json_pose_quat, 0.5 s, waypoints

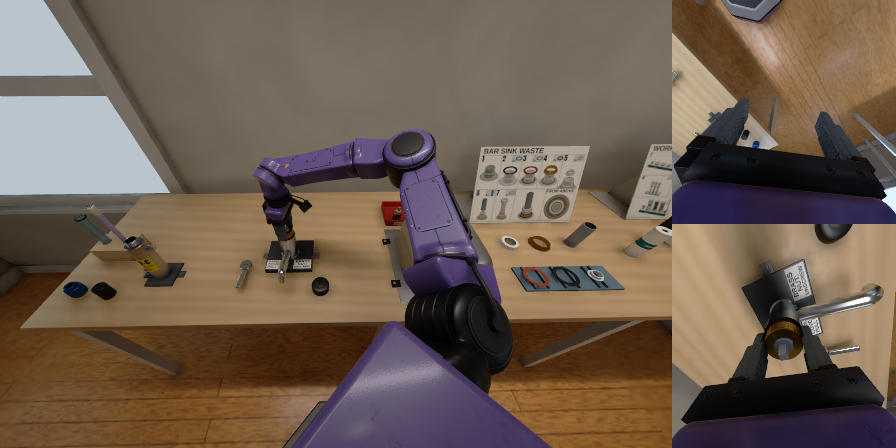R 562 -302 137, 0 0 -100, -55 83 0, 48. L 476 343 400, 0 0 -100, 0 100 0, 94. Base. Head -46 45. Camera 106 -59 666, 48 -51 -71, -73 -69 0
{"right": {"position": [0.562, -0.302, 0.137], "rotation": [0.001, -0.287, 0.958, -0.002], "gripper": 0.048}, "left": {"position": [0.476, 0.343, 0.400], "rotation": [0.000, 0.000, 1.000, 0.000], "gripper": 0.094}, "base": [0.000, 0.000, 0.000], "head": [-0.811, 0.793]}

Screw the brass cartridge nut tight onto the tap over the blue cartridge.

{"right": {"position": [0.562, -0.302, 0.138], "rotation": [0.000, -0.206, 0.979, -0.002], "gripper": 0.058}}
